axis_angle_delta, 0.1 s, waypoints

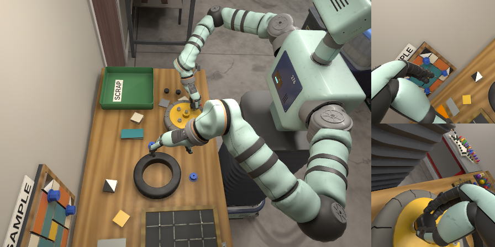R 359 -121 1010, 0 0 -100, -42 91 0, 21, tips 14 23 104, 21 56 106, 6 57 105. L 487 278 1311, 0 0 -100, -100 0 0, 81, tips 13 10 103, 20 -89 104, 5 -89 105. Base. Camera 523 581 1898, -11 -55 -83, -99 7 9

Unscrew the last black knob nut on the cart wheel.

right position: 0.0 0.1 0.0; rotation: 0.00 0.01 1.00 27.8; gripper: 0.6; thumb: 0.0 1.2 -0.3; index: -0.2 -0.8 -0.2; middle: -0.1 -0.5 -0.1
left position: 0.1 0.0 0.0
base: 0.0 0.0 0.0
